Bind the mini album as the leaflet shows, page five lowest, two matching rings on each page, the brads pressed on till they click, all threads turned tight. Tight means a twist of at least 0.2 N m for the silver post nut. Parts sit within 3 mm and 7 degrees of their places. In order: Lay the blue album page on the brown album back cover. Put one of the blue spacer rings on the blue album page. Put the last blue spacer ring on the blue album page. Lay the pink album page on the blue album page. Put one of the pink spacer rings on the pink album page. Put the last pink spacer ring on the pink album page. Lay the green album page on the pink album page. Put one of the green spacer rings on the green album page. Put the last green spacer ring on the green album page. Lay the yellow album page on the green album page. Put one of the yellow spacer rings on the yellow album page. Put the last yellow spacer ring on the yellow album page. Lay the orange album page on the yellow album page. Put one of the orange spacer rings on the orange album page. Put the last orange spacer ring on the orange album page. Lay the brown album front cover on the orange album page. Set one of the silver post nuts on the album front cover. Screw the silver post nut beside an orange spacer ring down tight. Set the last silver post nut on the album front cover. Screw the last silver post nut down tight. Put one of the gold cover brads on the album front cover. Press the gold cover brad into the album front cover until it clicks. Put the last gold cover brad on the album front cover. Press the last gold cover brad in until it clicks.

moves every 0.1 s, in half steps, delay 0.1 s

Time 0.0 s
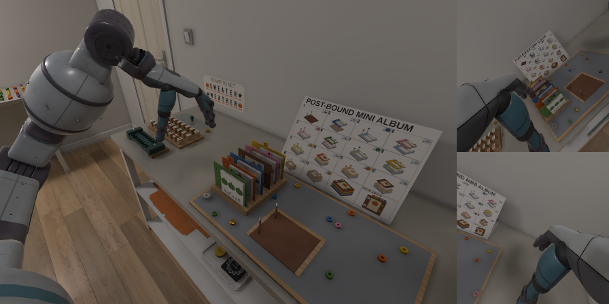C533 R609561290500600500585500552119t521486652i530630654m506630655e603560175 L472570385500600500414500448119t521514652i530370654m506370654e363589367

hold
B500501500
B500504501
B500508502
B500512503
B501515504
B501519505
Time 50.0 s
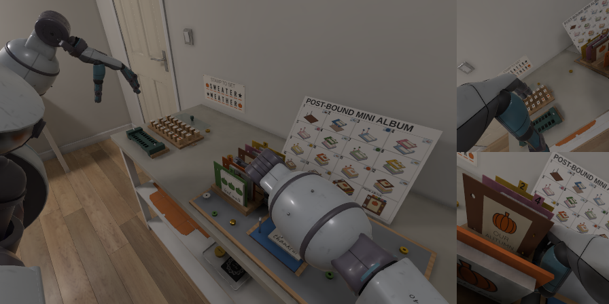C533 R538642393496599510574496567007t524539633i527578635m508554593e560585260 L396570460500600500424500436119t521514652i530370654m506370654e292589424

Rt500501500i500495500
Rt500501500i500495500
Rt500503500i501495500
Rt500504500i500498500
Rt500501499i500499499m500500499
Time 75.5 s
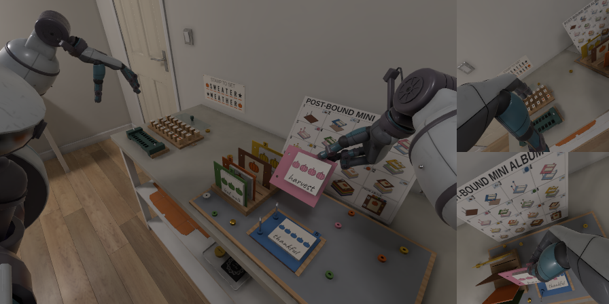C533 R564590376421553532559580514000t521549653i525566655m509555579e560562244 L396570460500600500424500436119t521514652i530370654m506370654e292589424

R499536478471500524500
R495538476473500525500
R494540475472502527500
R493542473471502526500e501512522
R491542472471500526500e500512524
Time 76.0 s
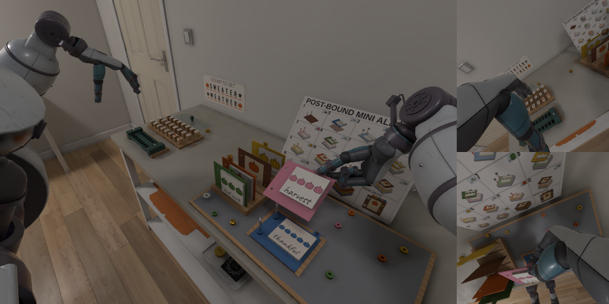C533 R563600369410538522536593489000t521549653i525566655m509555579e560566253 L396570460500600500424500436119t521514652i530370654m506370654e292589424

R488544468472500527500e501518518
R485544465473500525500
R486546463473502525500
R484538467477500522500
R486534472480500520500
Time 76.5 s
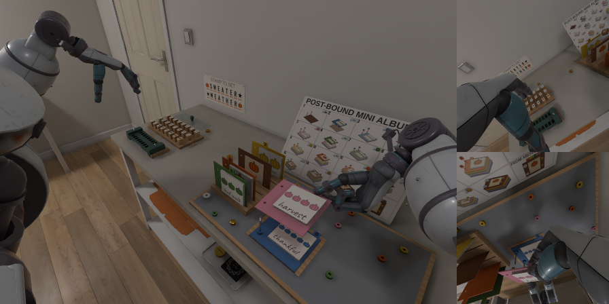C533 R559610360403520516514593466000t521549653i525566654m509555579e560572255 L396570460500600500424500436119t521514652i530370654m506370654e292589424

R488522479485500513500
R493514486490500508500
hold
R498502499
hold
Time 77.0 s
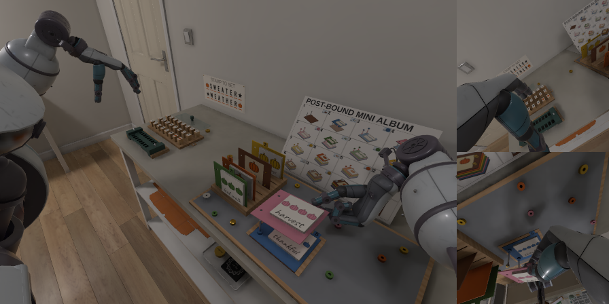C533 R557613357402515515508591459000t521549653i525566654m509555579e560574255 L396570460500600500424500436119t521514652i530370654m506370654e292589424

R500500500
R502506501501498503500
R501518503501496503500t504517494
R500528504498496504500
R500528504
